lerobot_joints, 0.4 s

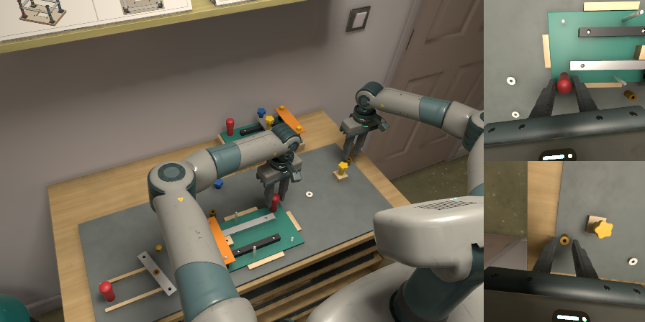R joints 89 53 -100 79 -88 79 -155, 669 -457 62, 0 0 -100, 0 100 0, 35. L joints 87 3 -95 84 -93 84 -91, 583 -101 77, 0 0 -100, -13 99 0, 38. Torso joints 682. Base. Camera -33 321 1014, 62 -30 -72, -41 -91 3
{"right_j1.pos": 89.2, "right_j2.pos": 53.4, "right_j3.pos": -100.4, "right_j4.pos": 78.5, "right_j5.pos": -88.5, "right_j6.pos": 79.0, "right_j7.pos": -154.8, "right_grip.pos": 28, "left_j1.pos": 87.1, "left_j2.pos": 2.8, "left_j3.pos": -95.2, "left_j4.pos": 84.5, "left_j5.pos": -92.7, "left_j6.pos": 84.4, "left_j7.pos": -90.6, "left_grip.pos": 30, "t1.pos": 682.3, "forward.pos": 0.0, "left.pos": 0.0, "turn_left.pos": 0.0}

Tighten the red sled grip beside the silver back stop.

{"right_j1.pos": 88.9, "right_j2.pos": 53.4, "right_j3.pos": -100.4, "right_j4.pos": 78.5, "right_j5.pos": -88.6, "right_j6.pos": 78.8, "right_j7.pos": -154.8, "right_grip.pos": 28, "left_j1.pos": 86.0, "left_j2.pos": 2.8, "left_j3.pos": -94.2, "left_j4.pos": 84.2, "left_j5.pos": -93.5, "left_j6.pos": 85.3, "left_j7.pos": -28.6, "left_grip.pos": 30, "t1.pos": 684.2, "forward.pos": 0.1, "left.pos": -0.1, "turn_left.pos": 0.0}
